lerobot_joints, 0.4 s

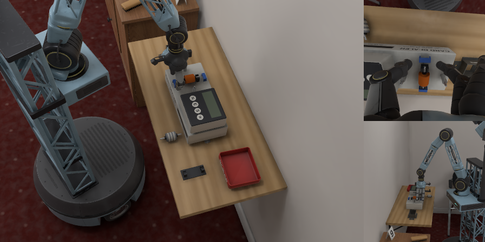R joints 38 16 5 137 -3 26 -101, 415 -239 923, 1 -1 -100, 34 94 0, 60, tips 0 -43 176, 30 125 157, 0 41 178, -30 124 158. Torso joints 484. Camera -233 -1074 2230, 35 42 -84, 80 -60 3
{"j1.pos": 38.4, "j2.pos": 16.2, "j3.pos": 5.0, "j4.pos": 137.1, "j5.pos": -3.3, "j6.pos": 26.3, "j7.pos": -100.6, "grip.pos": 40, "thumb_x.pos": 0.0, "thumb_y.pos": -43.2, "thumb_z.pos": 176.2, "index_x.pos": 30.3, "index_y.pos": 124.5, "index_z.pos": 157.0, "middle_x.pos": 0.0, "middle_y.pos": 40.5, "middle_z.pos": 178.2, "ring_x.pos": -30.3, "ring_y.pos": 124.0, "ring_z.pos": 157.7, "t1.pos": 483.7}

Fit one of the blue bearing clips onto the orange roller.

{"j1.pos": 37.9, "j2.pos": 19.1, "j3.pos": 4.6, "j4.pos": 137.6, "j5.pos": -4.0, "j6.pos": 23.0, "j7.pos": -99.9, "grip.pos": 19, "thumb_x.pos": 0.0, "thumb_y.pos": -26.2, "thumb_z.pos": 176.3, "index_x.pos": 30.3, "index_y.pos": 124.4, "index_z.pos": 157.1, "middle_x.pos": 0.0, "middle_y.pos": 23.9, "middle_z.pos": 178.2, "ring_x.pos": -30.3, "ring_y.pos": 125.4, "ring_z.pos": 157.1, "t1.pos": 483.7}
